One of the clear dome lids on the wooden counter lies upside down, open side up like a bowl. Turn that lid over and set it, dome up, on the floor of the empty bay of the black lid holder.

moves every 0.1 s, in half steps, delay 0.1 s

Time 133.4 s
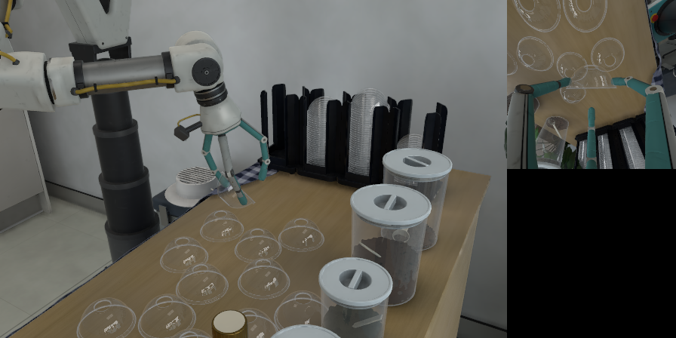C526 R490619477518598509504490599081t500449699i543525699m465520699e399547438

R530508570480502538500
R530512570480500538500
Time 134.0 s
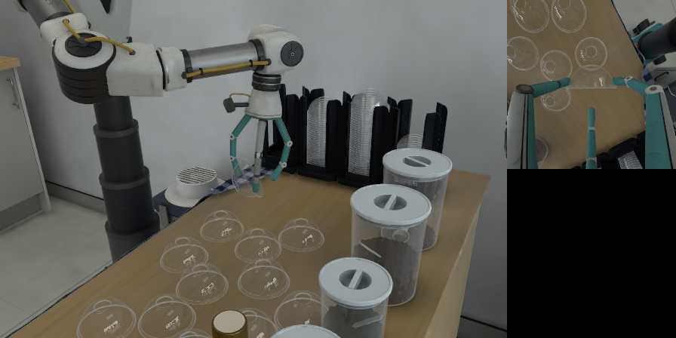C526 R496623492484598493505508600081t500449699i543525699m465520699e429548455

R522552556480500538500e605486621
R523550553481500535500
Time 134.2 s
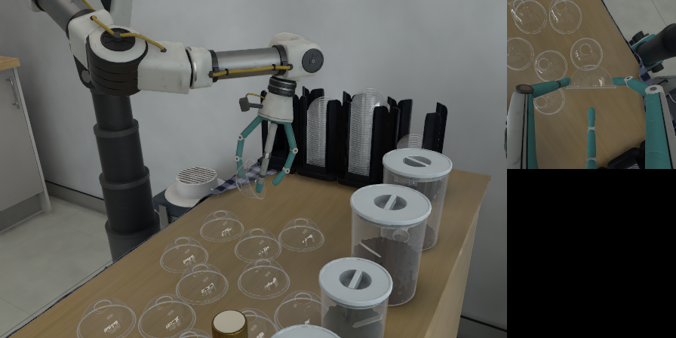C526 R497627497472595486504515599081t500449699i543525699m465520699e440548465

R520542542484500527500
R512530530487500519500
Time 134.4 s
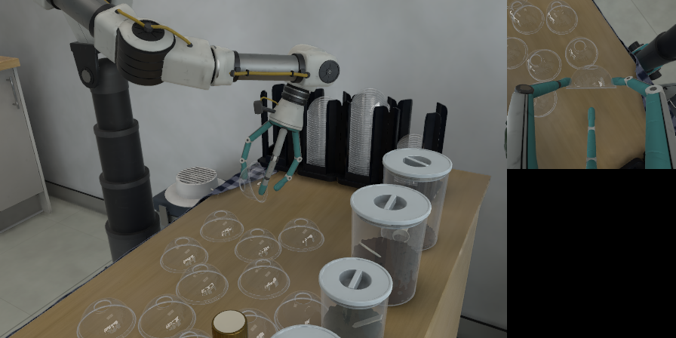C526 R499632501461590481501521598081t500449699i543525699m465520699e449546477

R503514516493500510500
R499504507497500504500
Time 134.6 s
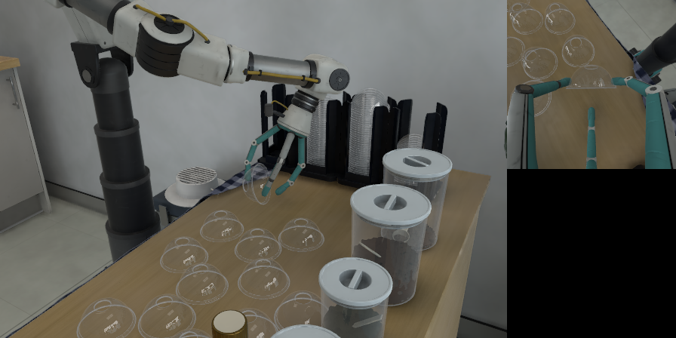C526 R500635504454586477500525597081t500449699i543525699m465520699e454546487

R498500501
hold
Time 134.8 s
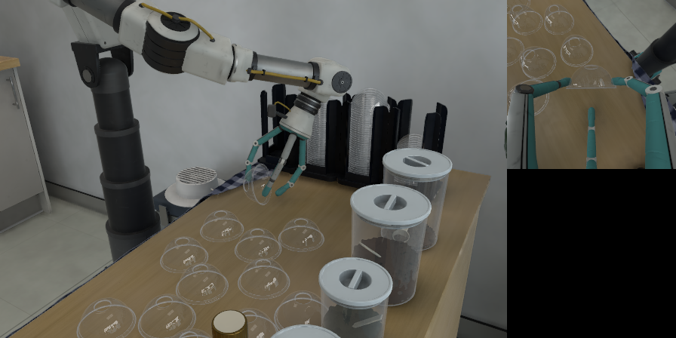C526 R500636505453585476499526596081t500449699i543525699m465520699e455546490

hold
R499502503
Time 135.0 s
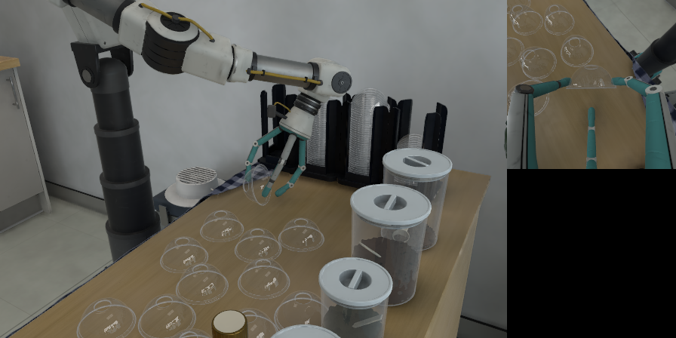C526 R500636505453585476499526596081t500449699i543525699m465520699e455546490

R502506504
R510510507
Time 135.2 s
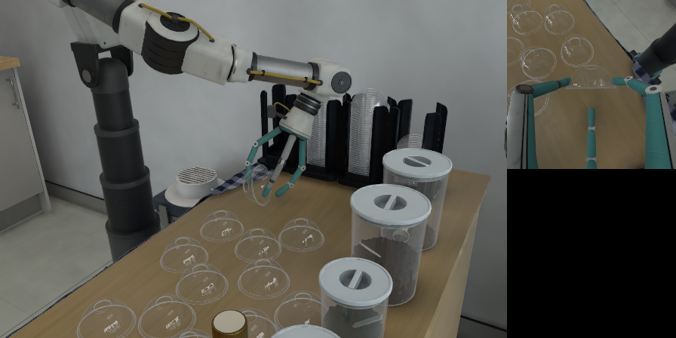C526 R500636505453585476499526596081t500449699i543525699m465520699e455546490

R517512512
R524510518
